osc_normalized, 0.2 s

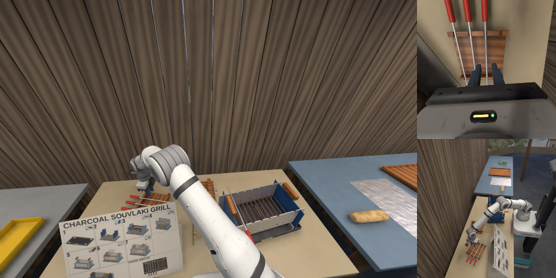R 560 434 102, -1 -1 -100, 98 -19 -1, 24. Base. Camera 13 143 799, 84 -8 -54, -9 -100 0

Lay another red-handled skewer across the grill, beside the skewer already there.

[0.004, 0.042, -0.053, -0.001, -0.004, -0.056, 0.57, 0.000, 0.000, 0.000]
